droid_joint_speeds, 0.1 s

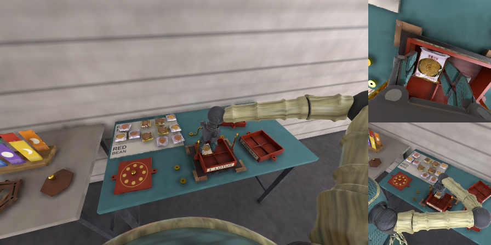R joints 105 57 60 122 91 65 -122, 612 -227 59, 0 11 -99, 6 -99 -11, 66. Torso joints 618. Base. Head -10 41. Camera 133 -15 694, 74 -13 -66, -17 -98 0

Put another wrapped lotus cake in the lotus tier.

[-0.08, 0.33, 0.14, -0.01, 0.41, -0.37, -0.44, 0.42, 0.000, 0.000, 0.000, 0.00, 0.00, 0.00]
